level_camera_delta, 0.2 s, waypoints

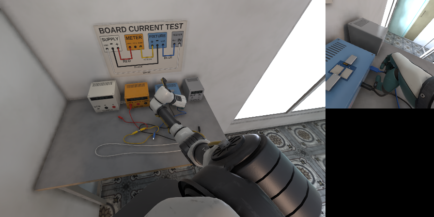R 95 658 609, -6 94 34, 98 0 18, 12, tips 17 28 107, 17 66 107, 6 44 70, -10 40 63, -21 39 59. Base. Head -40 49. Camera 685, 0 75 66, 100 0 0

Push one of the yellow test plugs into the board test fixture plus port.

R500481495500499500499t500500499i500499500m500499504r500500502l501500500 B500500500
